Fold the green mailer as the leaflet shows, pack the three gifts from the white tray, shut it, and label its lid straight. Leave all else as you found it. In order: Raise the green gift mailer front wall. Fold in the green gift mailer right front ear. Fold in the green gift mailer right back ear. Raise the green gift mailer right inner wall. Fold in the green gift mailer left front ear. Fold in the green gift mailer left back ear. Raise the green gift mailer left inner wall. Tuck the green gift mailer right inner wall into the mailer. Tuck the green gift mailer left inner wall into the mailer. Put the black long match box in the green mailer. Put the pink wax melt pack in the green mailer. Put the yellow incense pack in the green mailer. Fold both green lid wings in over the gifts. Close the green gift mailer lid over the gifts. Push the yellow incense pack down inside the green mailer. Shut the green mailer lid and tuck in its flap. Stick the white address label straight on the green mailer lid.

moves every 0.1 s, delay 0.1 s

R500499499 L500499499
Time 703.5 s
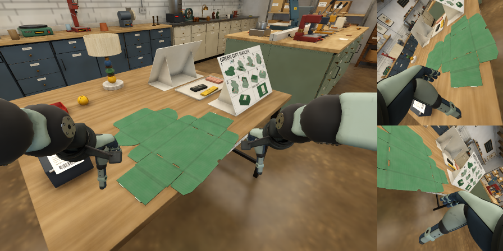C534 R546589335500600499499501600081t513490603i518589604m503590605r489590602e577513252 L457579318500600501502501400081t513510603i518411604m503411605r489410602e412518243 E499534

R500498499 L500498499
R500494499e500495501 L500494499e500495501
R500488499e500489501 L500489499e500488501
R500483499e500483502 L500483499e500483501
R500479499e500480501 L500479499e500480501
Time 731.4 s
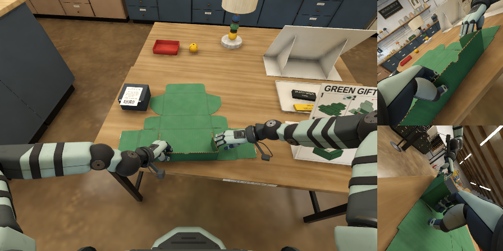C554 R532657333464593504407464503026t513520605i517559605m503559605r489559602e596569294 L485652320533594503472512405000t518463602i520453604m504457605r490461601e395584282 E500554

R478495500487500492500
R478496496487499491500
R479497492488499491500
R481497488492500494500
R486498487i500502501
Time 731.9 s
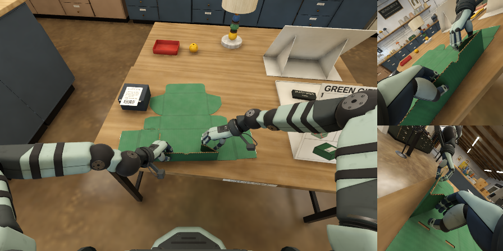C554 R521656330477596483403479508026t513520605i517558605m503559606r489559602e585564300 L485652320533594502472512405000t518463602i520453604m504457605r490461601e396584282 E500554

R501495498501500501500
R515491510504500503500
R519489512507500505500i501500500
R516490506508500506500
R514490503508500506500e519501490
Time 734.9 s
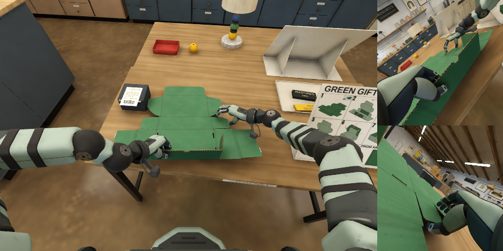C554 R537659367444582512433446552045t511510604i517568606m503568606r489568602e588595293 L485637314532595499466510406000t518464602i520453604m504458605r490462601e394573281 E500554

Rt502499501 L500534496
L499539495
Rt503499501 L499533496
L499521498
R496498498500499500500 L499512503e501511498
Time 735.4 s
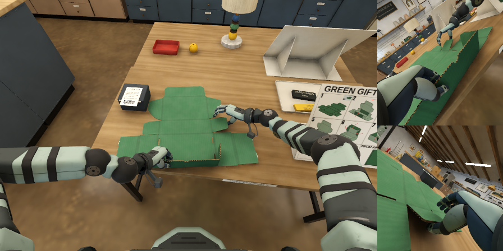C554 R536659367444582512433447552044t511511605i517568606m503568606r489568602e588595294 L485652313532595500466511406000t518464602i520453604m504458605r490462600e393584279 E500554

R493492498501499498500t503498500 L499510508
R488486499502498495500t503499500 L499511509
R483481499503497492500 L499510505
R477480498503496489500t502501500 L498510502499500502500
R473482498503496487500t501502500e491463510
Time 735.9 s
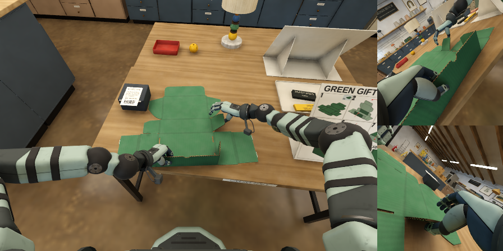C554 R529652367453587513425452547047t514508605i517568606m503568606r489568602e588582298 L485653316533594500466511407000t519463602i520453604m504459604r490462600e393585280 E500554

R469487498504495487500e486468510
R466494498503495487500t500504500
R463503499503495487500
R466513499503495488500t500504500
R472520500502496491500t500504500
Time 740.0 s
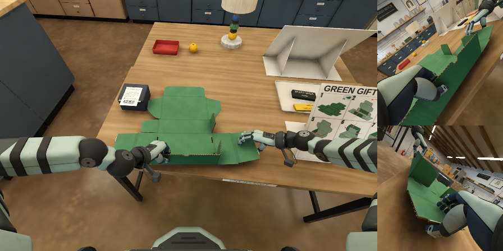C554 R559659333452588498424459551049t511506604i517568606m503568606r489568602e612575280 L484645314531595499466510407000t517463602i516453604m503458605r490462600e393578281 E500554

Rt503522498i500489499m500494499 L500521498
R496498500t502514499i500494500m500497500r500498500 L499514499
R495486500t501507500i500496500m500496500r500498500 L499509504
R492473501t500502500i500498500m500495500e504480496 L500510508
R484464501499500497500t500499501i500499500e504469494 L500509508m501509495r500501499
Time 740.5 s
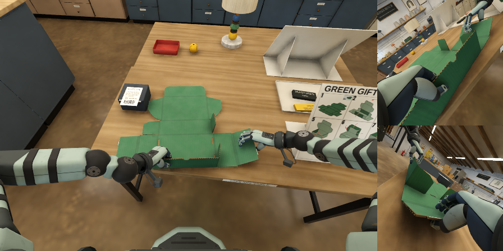C554 R557656333451587498425459551024t512523603i517558605m503561605r489564602e612572279 L485653315532595500466511407000t518463602i516454604m503459604r491462601e393585280 E500554

R476461501499500494500t500489502i500507501m500504501r500501500 L499509505
R469464500500500493500t501484501i500511501m500509501r500505500 L498509502
R464469499500500493500t502486500
R460477499500500492500t502490500r500503500
R457484498500500492500t502495500
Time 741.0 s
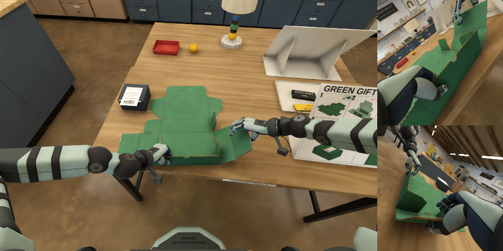C554 R545639333459591498421466551045t512509604i517566606m503566605r489567602e611557279 L485653317533595500466512407000t519463602i516454604m503459604r491462600e394585280 E500554

R457492498500500493500t502499500
R464497499500500494500t502503500
R494499500t502505500
R526499501t501506500
R544502501501500501500t501506500
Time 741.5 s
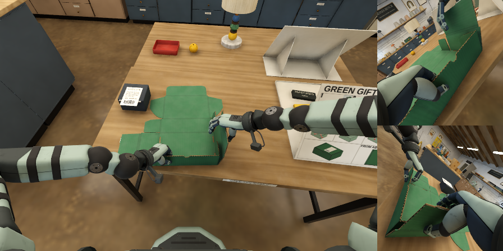C554 R531635332470595497418475551050t513505604i517568606m503567605r489568602e604549283 L486653317533594500466512407000t519463602i516454604m503459604r491462600e395585280 E500554

R545506500t500506500
R540509501500500501500
R534507501t499501500e514509487
R529497500
R521486499499501499500t499501500i500498500m500498500r500498500
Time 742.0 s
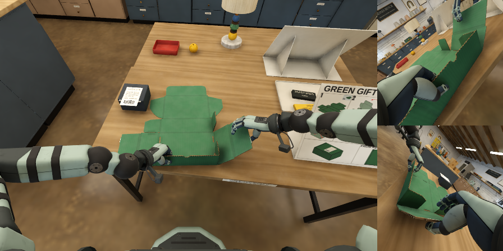C554 R552638333468595498418474551044t513511604i517568606m503567605r489568602e612552275 L485653317533595500466512407000t519463602i516454604m503459604r491462600e394585280 E500554

R499484495497507499500t499505500i500495500m500494500r500495500
R476489489495514500500t500509500i500492500r500491500
R463494485494518500500t500510500i500494500m500495500r500495500
R459497484494519500500t500504500i500494500m500495500r500495500
R458500484494518499500t501502499i500497499m500499499r500495500
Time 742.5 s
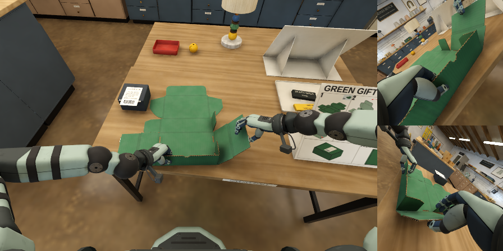C554 R547632329468595498428478566030t512518604i517561606m503561605r489561602e612547272 L485653317533595500466512407000t519463602i516454604m503459604r491462600e394585280 E500554

R458501484494517499500t502512497i500492498m500497499r500497499
R458503483494518500500t505526491i500486495m500494497r500495499
R458508481493519500500t509534486i500483494m500491497r500493498
R459516483493519500500t510529487r500494499
R459525484492518501500t516527490i500495498m500495499r499495499
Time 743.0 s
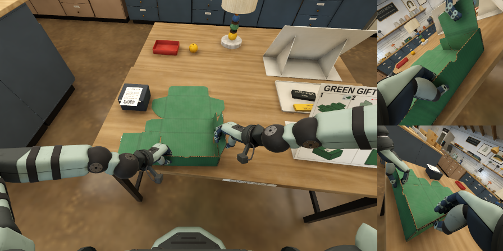C554 R524632322470595499456486589009t495526599i517543600m503552602r491566602e595539286 L484653317532595500466512407000t518463602i516454604m503459604r491462600e393585281 E500554

R465541484493513502500t522522496i500501501m500497500r498497500e456526539
R475555485494509503500t528513503i500506503m500501501r495498501
R502499503501500501500t531510507i500507504m500503502r494497502 L499501502500500500500
Rr494497502
Rt529511504i500502501 L500501500
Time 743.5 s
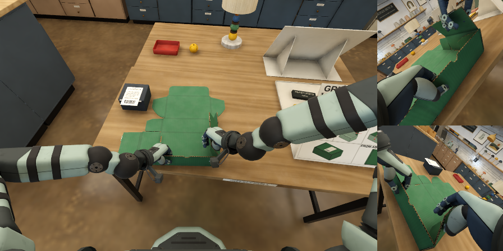C554 R518633320477597500461491592008t486528597i517546603m504551603r494573601e585535289 L484652318532595501466512407000t518463602i516454604m503458604r491461600e393584279 E500554

hold
R497504499499503505500
R500501499499500505500t524513502i500501500m500501500r497498500 L502504498
R506494499499495504500t523506504i500506501m500504501r497494500 L501507497
R513486499499491504500t523496506i500512502m500508501r497492500 L501509497499499501500
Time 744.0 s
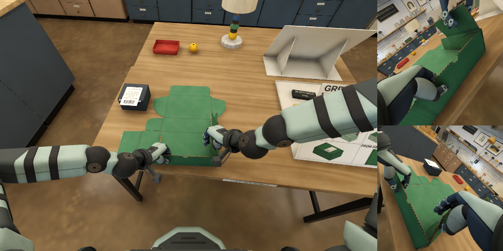C554 R519632320475597499460490591010t487527598i517548603m504552604r494573602e590536287 L484652317533594501466513407000t518463602i516454604m503458604r491461601e393585279 E500554

R518477499499491504500t521491506i500513502m500509501r497491500
R513475497t517498504i500504501m500502501r497488500 L501509498
R495479493499504503500t514502502i500501501m500501501r497498500
R478492491499512504500t509514498i500494499m500497499r499498500
R470511494498518505500t508525493i500489497m500495498r500496499
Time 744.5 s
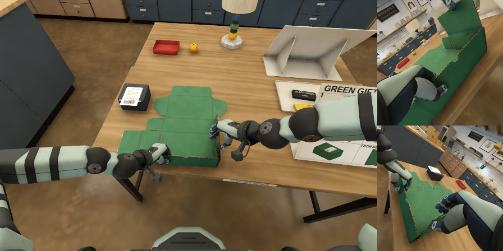C554 R523623318472596496453490588028t506518605i517558605m504558605r490564603e597532279 L484652317533595501466513407000t518463602i516454604m503458604r491461601e393585280 E500554

R473532496498519504500t501500500i500499500m500499500r500492500
R482545498498516504500
R492540499499512503500r500497500
R499522499499506502500
hold
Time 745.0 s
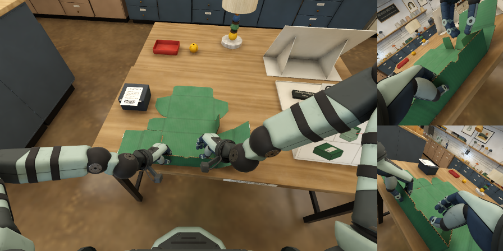C554 R511639316464593502482491598021t513523604i517556605m504557605r490557602e577540296 L485652317533594501466513407000t518463602i516454604m503458604r491461601e394585279 E500554

R502500500
hold
R502508499500501500500
R503524494500503500500
R503535493500503500500
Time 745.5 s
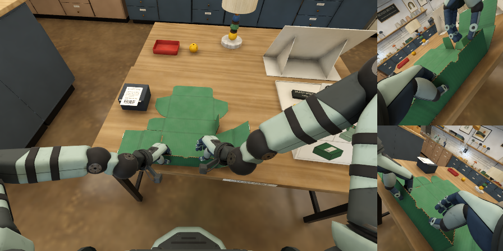C554 R512641316464593502483491598022t513522605i517556605m504557605r490557602e577545298 L485652317533594501466513407000t518463602i516454604m503458604r491461601e394585280 E500554

R502538496
R501529500t500504500i500497500m500497500r500497500
R500514502t500503500i500499500m499500500r500496500
R500503503t501515496i500492498m500496499
Rt500502500i500498500m500498500
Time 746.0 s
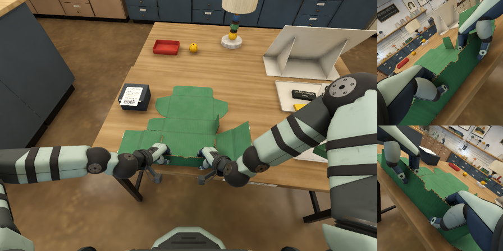C554 R512655315464593503485491598017t513525604i517554605m503556605r490554602e576557302 L484652317533594501466513407000t518463602i516454604m503458604r491461601e394585280 E500554

Rt500506498i500497499
Rt501514495i500493498m500496499r500496500
Rt503525488i500486495m500493497
Rt504527484i499485493m500492496
Ri499484492
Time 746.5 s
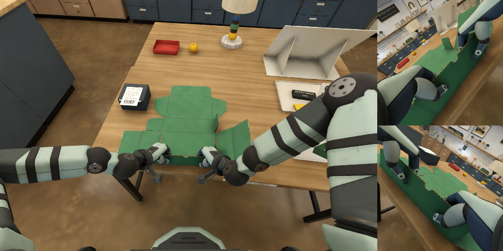C554 R512655315464593503485491598000t513536601i518548604m504550604r490551602e576557302 L485652318533594501466513407000t518463602i516454604m503458604r491461601e394585280 E500554

R500500500t503524486i500481491m500495498r500497500
R501504500
R501510500i502480491m501494499e502512502 Lt500478488i501514493m501507496r500501499
R501513501r500498500 L500508497t500491496i500506498m501503499r500501500
R501514502t504525484i501482492 L501507497t500501500i499500500m501500500r500499500
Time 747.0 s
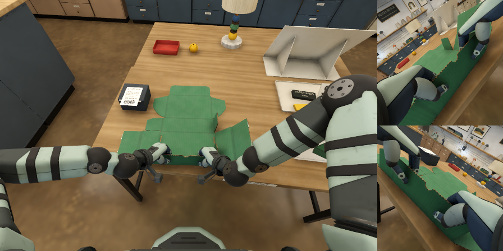C554 R512656316463593504486490598000t514538601i517548604m504546602r490547602e577560303 L484653318533594502467513407000t519463602i519453605m502458604r491461600e394585280 E500554

L502505497m501500500
R500513503 Lt499501500i499500499m500500499r500499500
L501502498499501500500t500501500m500500499r500499500
L501500498t500503500i499499499m499498499r500498500
Lt498508501i500495500m499493500r500492500
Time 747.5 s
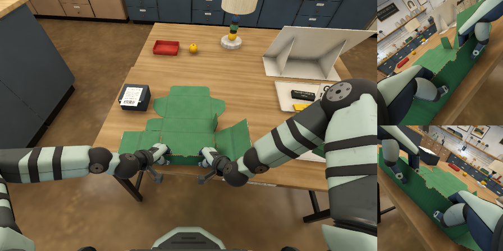C554 R512657316463593504485490598000t516539600i516548604m504546603r490546602e577560303 L484654318532595501467512407000t518464602i516450605m503455605r490458601e394585281 E500554

L501500499t496513502i501489500m500489499r500486501
Lt496512502i501488500m501486500r500483501
Lt497508502i502492501m501492501r499490501
Lt498505501i501499501m501497501
L500498501i501503501
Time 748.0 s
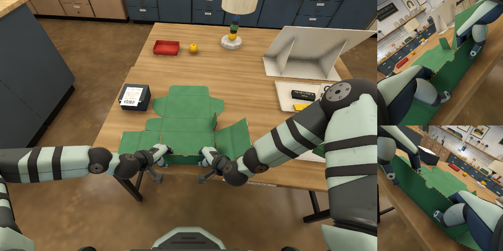C554 R512657316463593504485490598000t516539600i516548604m504546603r490546602e577560303 L485654317532595500466512407027t514478604i517437605m503440605r490441602e394585281 E500554

L500485501t499501500i500504500
L500471501m500501500
L500463501
L500463501500501500500
L496475504502506501500e493485495
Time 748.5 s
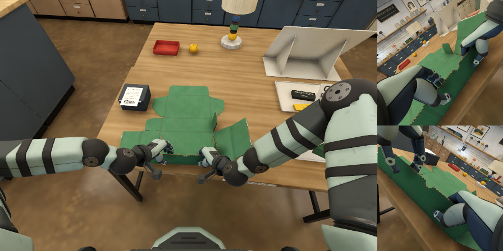C554 R512657316463593504485490598000t516539600i516548604m504546603r490546602e577560303 L485643317532595500466512407026t513480604i517441605m503441605r489441602e394578282 E500554

L491489508505512503500e489498487
L488498510507516503500
L488498511508517503500
L488499511508517503500
L488499511508517503500
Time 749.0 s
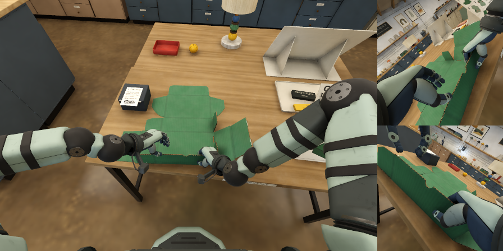C554 R512657316463593504485490598000t516539600i516548604m504546603r490546602e577560303 L480636322528596504444519419026t513480604i517441605m503441605r489441602e388575275 E500554

L488499511508517503500
L488499511507517503500
L488499511507516503500
L488499510507516503500
L488499510508517504500
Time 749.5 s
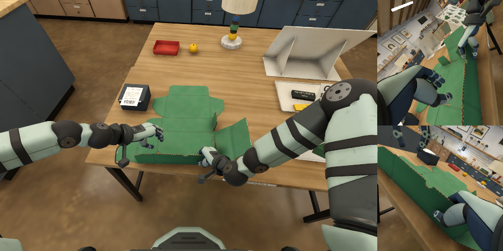C554 R512657316463593504485490598000t516539600i516548604m504546603r490546602e577560303 L474635327525597509423525441026t513480604i517441605m503441605r489441602e386574272 E500554

L488499510508517504500
L489499511507516503500
L489499510507516503500
L488499510508517503500
L488499510507516503500
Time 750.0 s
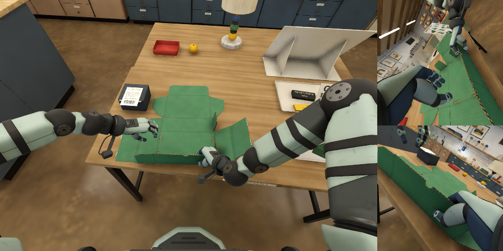C554 R512657316463593504485490598000t516539600i516548604m504546603r490546602e577560303 L467635333522596516407526474026t513480604i517441605m503441605r489441602e387571273 E500554

L492499507504510502500
hold
hold
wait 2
L501501501
L502502502
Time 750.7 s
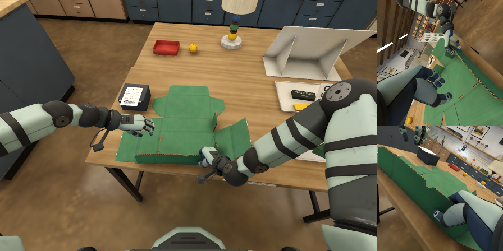C554 R512657316463593504485490598000t516539600i516548604m504546603r490546602e577560303 L464634335522596519404525487026t513480604i517441605m503441605r489441602e388570274 E500554

hold
hold
hold
R500512499 L495501481503502500500e488506483
R500513499 L490502463505504499500
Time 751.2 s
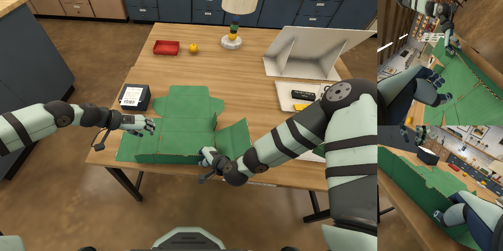C554 R512657316463593504485490598000t516539600i516548604m504546603r490546602e577560303 L464635335522596519404525487026t513480604i517441605m503441605r489441602e386571272 E500554

R500513499 L487503455506504498500
L488504456506504498500
L489509458506504499500
L490516464505504499500
L493529478505504498500
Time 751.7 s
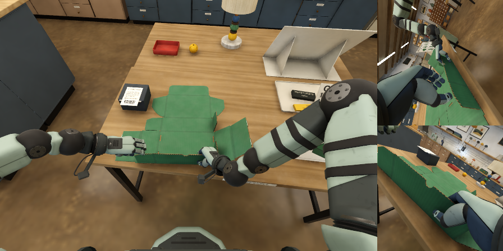C554 R512657317463593504486489598000t516540600i516548604m504547603r490546602e577561303 L458638312526592528404528497026t513480604i517441605m503441605r489441602e377574252 E500554

L497541491505504498500
L499545499505504498500
L498543503505504499500
L494527515504502499500
L490510529501501498500
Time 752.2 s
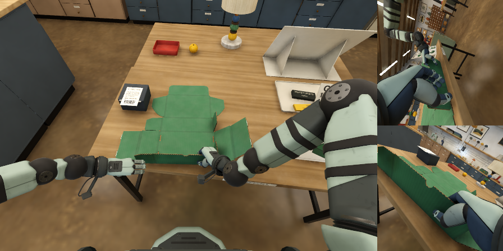C554 R512657317463593504486490598000t516540600i516548604m504547603r490546602e577561303 L456658309531589534405531507026t513480604i517441605m503441605r489441602e379580257 E500554

L494501536495501497500
L501498535491501497500e513504528
L503499523493500498500e509504518
Lr500499500e503502505
hold
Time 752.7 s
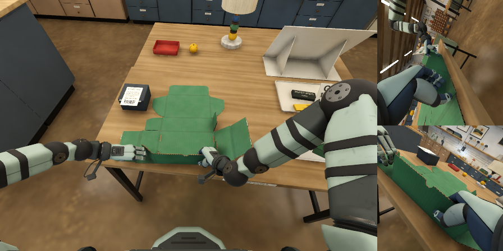C554 R512657316463593504485490598000t516540600i516548604m504547603r490546602e577561303 L455658323536590527407535506026t513480604i517441605m503441605r490441602e384581267 E500554

hold
hold
L507499509495501499500
L513499517491501498500
L520499521489501498500
